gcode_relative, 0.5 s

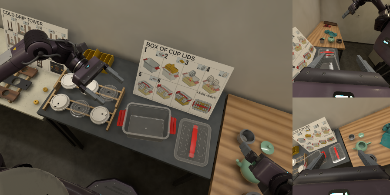R 375 -398 416, 64 0 -77, -20 -96 -17, 110. L 439 91 350, -18 -93 -32, -98 14 12, 101. Base. Camera 150 -119 944, 46 13 -88, 37 -93 6

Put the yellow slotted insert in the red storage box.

T1 G91 G1 X65.0 Y37.1 Z-67.3 A-1.7 B-1.9 C16.2 S110.0
T2 G91 G1 X96.1 Y87.7 Z-48.2 A15.1 B4.8 C33.2 S50.4
